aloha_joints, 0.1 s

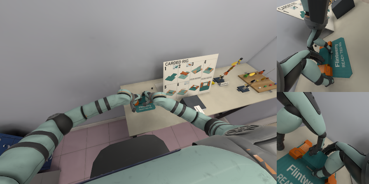R joints 13 37 -36 110 29 -68 75, 438 -168 17, 8 21 -98, 100 -3 8, 53, tips 12 7 105, 18 72 105, 3 72 106. L joints 53 16 -70 87 52 -63 43, 413 -103 34, 0 1 -100, -56 83 1, 53, tips 13 -7 104, 18 -72 105, 3 -72 105. Torso joints 309. Base. Head -15 51. Camera 97 -21 628, 56 -16 -81, -26 -97 2
[0.927, 0.271, -1.221, 1.511, 0.911, -1.099, 0.755, 0.65, 0.013, -0.007, 0.104, 0.018, -0.072, 0.105, 0.003, -0.072, 0.105, 0.235, 0.639, -0.627, 1.923, 0.501, -1.195, 1.310, 0.65, 0.012, 0.007, 0.105, 0.018, 0.072, 0.105, 0.003, 0.072, 0.106, 0.309, 0.000, 0.000, 0.000, -0.260, 0.891]

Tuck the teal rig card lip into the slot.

[0.924, 0.268, -1.224, 1.499, 0.910, -1.090, 0.747, 0.65, 0.013, -0.007, 0.104, 0.018, -0.072, 0.105, 0.003, -0.072, 0.105, 0.235, 0.640, -0.627, 1.921, 0.503, -1.194, 1.309, 0.47, 0.013, 0.020, 0.104, 0.018, 0.064, 0.105, 0.003, 0.068, 0.105, 0.309, 0.000, 0.000, 0.000, -0.260, 0.891]
